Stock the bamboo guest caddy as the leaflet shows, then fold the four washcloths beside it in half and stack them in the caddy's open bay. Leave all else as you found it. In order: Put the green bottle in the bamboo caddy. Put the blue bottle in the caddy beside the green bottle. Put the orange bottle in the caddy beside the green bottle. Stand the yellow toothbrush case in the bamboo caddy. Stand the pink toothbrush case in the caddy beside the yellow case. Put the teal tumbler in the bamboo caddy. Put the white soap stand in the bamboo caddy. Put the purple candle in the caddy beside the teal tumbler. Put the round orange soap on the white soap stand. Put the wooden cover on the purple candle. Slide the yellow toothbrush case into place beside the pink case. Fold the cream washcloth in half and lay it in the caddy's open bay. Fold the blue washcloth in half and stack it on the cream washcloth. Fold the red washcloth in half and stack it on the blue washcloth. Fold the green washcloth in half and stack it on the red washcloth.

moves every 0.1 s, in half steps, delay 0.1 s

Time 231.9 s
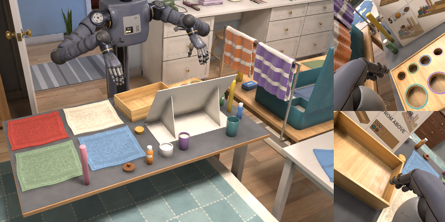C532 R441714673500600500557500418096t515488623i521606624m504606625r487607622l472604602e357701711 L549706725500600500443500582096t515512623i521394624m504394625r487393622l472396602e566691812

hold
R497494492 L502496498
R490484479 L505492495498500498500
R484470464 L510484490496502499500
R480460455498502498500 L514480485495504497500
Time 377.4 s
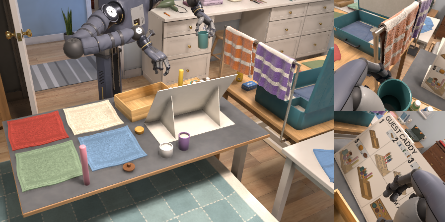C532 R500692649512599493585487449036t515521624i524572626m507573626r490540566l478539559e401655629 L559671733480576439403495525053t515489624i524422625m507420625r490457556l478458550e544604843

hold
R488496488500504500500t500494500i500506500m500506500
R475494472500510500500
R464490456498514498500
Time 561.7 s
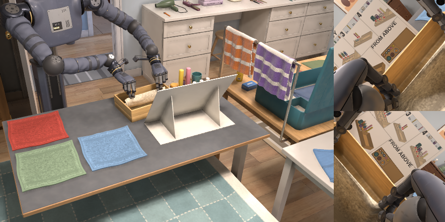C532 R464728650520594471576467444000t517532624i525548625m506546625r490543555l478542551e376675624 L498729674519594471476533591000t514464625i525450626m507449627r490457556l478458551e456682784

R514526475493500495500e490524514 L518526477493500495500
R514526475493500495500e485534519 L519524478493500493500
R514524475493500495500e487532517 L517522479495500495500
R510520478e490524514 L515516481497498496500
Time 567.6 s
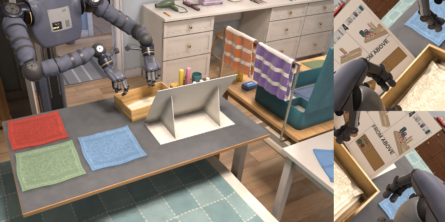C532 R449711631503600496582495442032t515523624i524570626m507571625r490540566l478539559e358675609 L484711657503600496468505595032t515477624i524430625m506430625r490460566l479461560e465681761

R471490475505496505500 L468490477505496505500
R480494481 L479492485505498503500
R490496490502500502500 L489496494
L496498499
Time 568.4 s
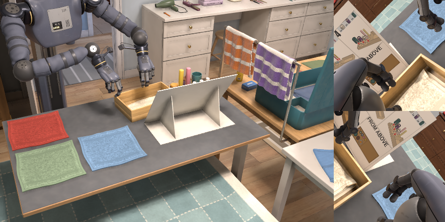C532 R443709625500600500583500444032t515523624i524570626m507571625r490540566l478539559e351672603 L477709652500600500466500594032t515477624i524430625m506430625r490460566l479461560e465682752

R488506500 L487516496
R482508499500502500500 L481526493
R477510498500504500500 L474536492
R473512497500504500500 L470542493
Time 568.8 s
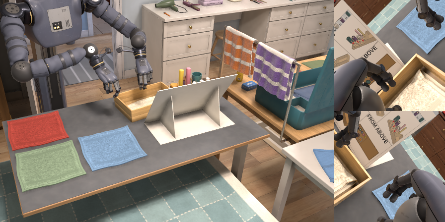C532 R440710625500600500582500443032t515523624i524570626m507571625r490540566l478539559e349673603 L474713651500600500466500594032t515477624i524430625m506430625r490460566l479461560e464684752

R471514497500504500500 L470542493e488516500
R471514497500504500500 L472544493
R473512497500504500500 L476544492
R473514499500504500500 L483544495
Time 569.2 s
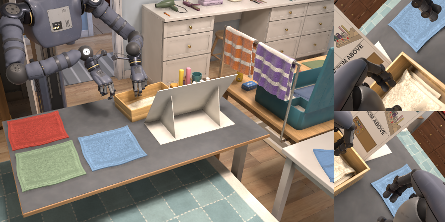C532 R434713625501600500580500441032t515523624i524570626m507571625r490540566l478539559e343675602 L468723650500600500466500594032t515477624i524430625m506430625r490460566l479461560e461688752

R475516498500504502500 L491546497
R480516501 L493546497
R484518503500502500500 L493544497
R489522504 L496538499
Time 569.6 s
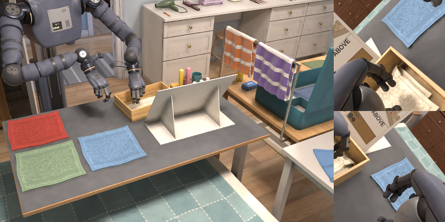C532 R429716625500600500579500439032t515523624i524570626m507571625r490540566l478539559e339677601 L466733649500600500466500594032t515477624i524430625m506430625r490460566l479461560e457692752

R490522504 L498534500
R492518503e494502499 L500526500
R496512503 L500520500
R500508500 L500516500
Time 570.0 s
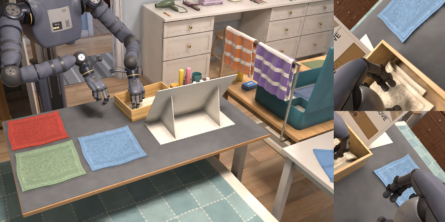C532 R427721625500600500579500438032t515523624i524570626m507571625r490540566l478539559e336679602 L465740648500600500466500594032t515477624i524430625m506430625r490460566l479461560e455694752

R500508500 L498514500
R498506502 L500510500
R498504502 L500508500
hold
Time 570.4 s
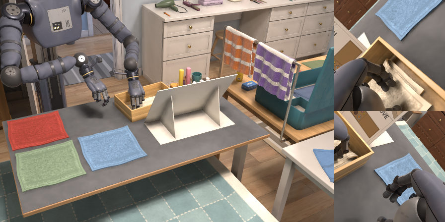C532 R427722626500600500579500438032t515523624i524570626m507571625r490540566l478539559e336679602 L465743648500600500466500594032t515477624i524430625m506430625r490460566l479461560e454695752

hold
Li499500501
hold
Lm500500501
L502502500
L502502498500498500500i500499500
L503502495m500499500
L503502493500496500500
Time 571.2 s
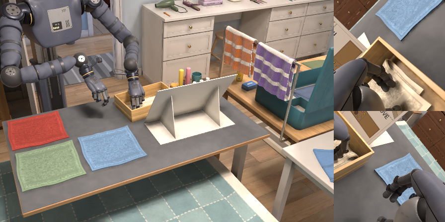C532 R427722626500600500579500438032t515523624i524570626m507571625r490540566l478539559e336679602 L465743648500600500466500594032t515477624i523431626m506430625r490460566l479461560e454695751

L505502491i501498500
L505502491500498500500t500499501
L503502491500498500500
L503502493500496500500
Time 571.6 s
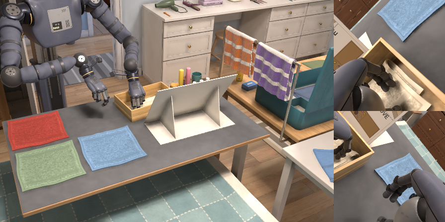C532 R427722626500600500579500438032t515523624i524570626m507571625r490540566l478539559e336679602 L466743647500600500464500593032t515477624i524430625m506430625r490460566l479461560e454696750

L505502493m500498501
L505502493502498500500
L503502493500498500500t500499499
L501502496500498500500
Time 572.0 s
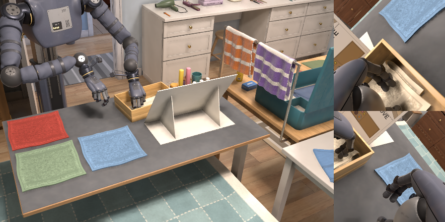C532 R427722626500600500579500438032t515523624i524570626m507571625r490540566l478539559e336679602 L467743645500600500462500593032t515477625i524430625m506430626r490460566l479461560e453696748

hold
Li500499500
hold
Lt500501500
Lm501499500
L500502500
L498502502
L497502507500502500500m500499500
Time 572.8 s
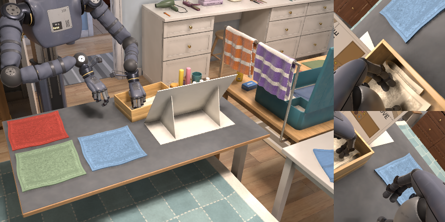C532 R427722626500600500579500438032t515523624i524570626m507571625r490540566l478539559e336679602 L467743645500600500461500592032t515477624i524430625m507429625r490460566l479461560e453696747

L495502509500504500500
L495502509500504502500i499500500
L496502511
L496502511500504500500m499501500
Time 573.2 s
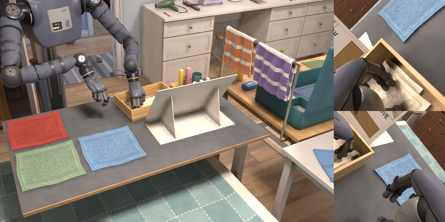C532 R427722626500600500579500438032t515523624i524570626m507571625r490540566l478539559e336679602 L466743646500600500463500593033t515476624i524429625m507428625r490460566l479461560e453696749

L496502511i500501500
L494502511500504500500
L494502511
L496502511502502500500
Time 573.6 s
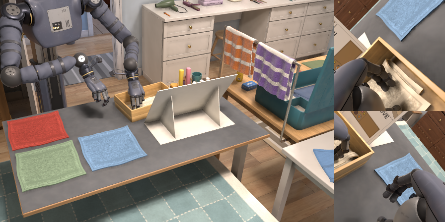C532 R427722626500600500579500438032t515523624i524570626m507571625r490540566l478539559e336679602 L465743648500600499466501594032t515476624i523429625m506429625r490460566l479461560e454696752

L497502509502502500500m500501500
L497502507500502502500
L497502505500502502500i501501501
Lm501501500
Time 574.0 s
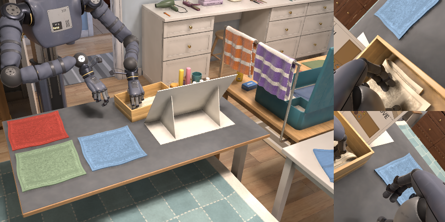C532 R427722626500600500579500438032t515523624i524570626m507571625r490540566l478539559e336679602 L464743650500600500467500594032t515476624i523429625m506429625r490460566l479461560e454695753

Li501501500
Lt500501501
Li500501499
hold
R502498500 L500496500t500501500i499500500
R502496500 L500490500
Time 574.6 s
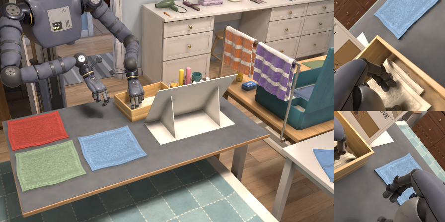C532 R427722626500600500579500438032t515523624i524570626m507571625r490540566l478539559e336679602 L464743650500600500467500595031t515476625i524431625m507430625r490460566l479461560e454695754

R502492500 L500482500
R502490500 L500474500m500499500
R502490500 L502468500t500499500
R504490497 L502462498i500499500
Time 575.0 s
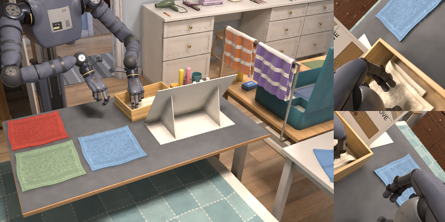C532 R427721625500600500579500438032t515523624i524570626m507571625r490540566l478539559e336679602 L464739650500600500467500595032t515478625i523430625m507430625r490460566l479461560e455694754

R507488495500496500500 L501454496
R508486490500494500500 L501446496
R508486488500494500500 L503442495500498500500
R508486490500496500500 L501444496
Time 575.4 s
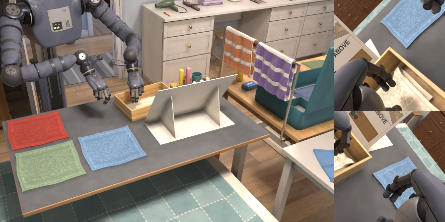C532 R429718624500600500580500440032t515523624i524570626m507571625r490540566l478539559e337677601 L465729650500600500467500595032t515477625i523429626m507429625r490460566l479461560e458692752

R507488491500496500500 L501450496
R507488491500496500500 L501458496e516482489
R505492493500496500500 L502466498500498500500
R503494495 L502478498
